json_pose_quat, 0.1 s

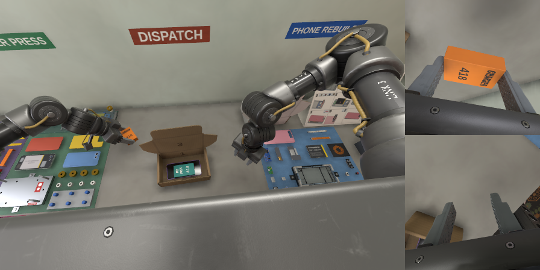R 340 -196 121, 0 0 -100, -73 -68 0, 51. L 499 299 116, 23 -33 -91, 83 56 0, 74. Base. Head -6 60. Camera 117 -7 731, 50 -5 -87, -10 -100 0
{"right": {"position": [0.340, -0.196, 0.121], "rotation": [0.001, -0.917, 0.398, 0.000], "gripper": 0.051}, "left": {"position": [0.499, 0.299, 0.116], "rotation": [0.183, 0.459, 0.864, -0.096], "gripper": 0.074}, "base": [0.000, 0.000, 0.000], "head": [-0.099, 1.050]}

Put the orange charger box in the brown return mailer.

{"right": {"position": [0.340, -0.196, 0.122], "rotation": [0.000, -0.917, 0.398, 0.000]}, "left": {"position": [0.431, 0.322, 0.116], "rotation": [0.177, 0.507, 0.836, -0.111]}}
